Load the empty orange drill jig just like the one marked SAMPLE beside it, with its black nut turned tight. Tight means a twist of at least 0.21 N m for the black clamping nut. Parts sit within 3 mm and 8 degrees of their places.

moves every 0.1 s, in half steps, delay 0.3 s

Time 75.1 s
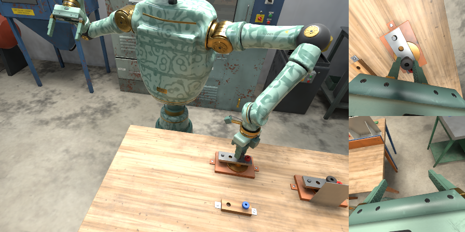C541 R384587475484568429401491513110e381607556 L571668389500600501590500544031e610559418

L503500503500616500500
L503500503500580500500
L503498503500532500500
hold
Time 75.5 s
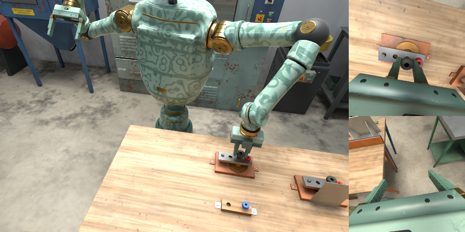C541 R384587475484568429401491513110e381607556 L571668389500600500591500459031e605555415

hold
L501498504500500500511
hold
L500498500500498500500
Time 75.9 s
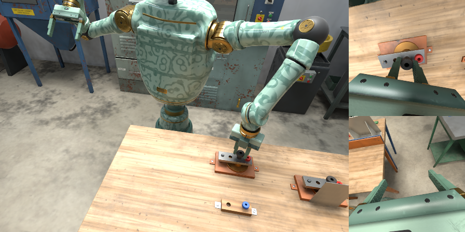C541 R384587475484568429401491513110e381607556 L571668389500600500584500446031e604554415

L499500498500460500500
L499500498500412500500
L500500500500388500500
L501500502502386499500
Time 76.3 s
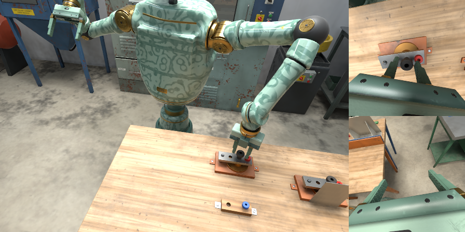C541 R384587475484568428401491513110e381607556 L571668389500600501591500457042e605554415

L500500500502384499500
L500500500500384500500
L500500500500384500500
L500498500500382500500
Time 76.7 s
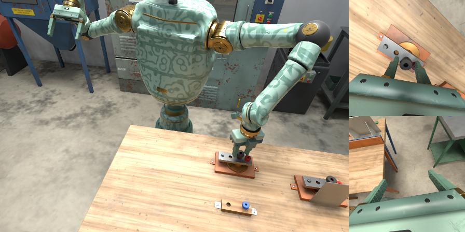C541 R385587475484568428401491513110e381607556 L571668389500600501591500542042e610559418

L500498500499382498500
L500500500502384499500
L500500500502384499500
L500500500500384500500
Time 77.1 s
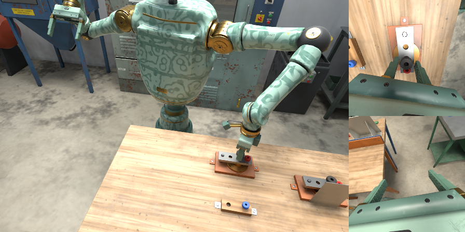C541 R385587475484568428401491513110e381607556 L571667389499600500523500597042e614564422

L500500500499386498500
L500500500501384497500
L500500500500382500500
L501500502500382500500
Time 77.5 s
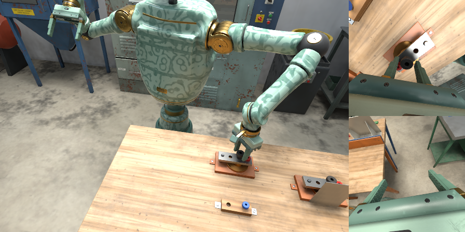C541 R385587475484568428401491513110e381607556 L571668389500600500440500580042e618569424

L501498502500384500500
L500498500500386500500
L500500500502384499500
L500500500502382499500
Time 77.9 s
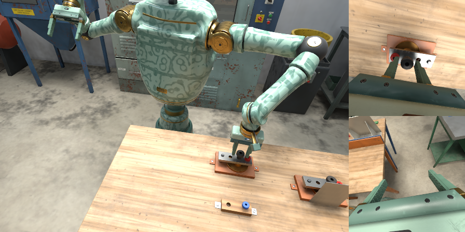C541 R385587475484568428401491513110e381607556 L571668389500600499400500502042e619572426

L500500500501382497500
L501500502501386497460
L500498500500422500460
L500498500500470500460
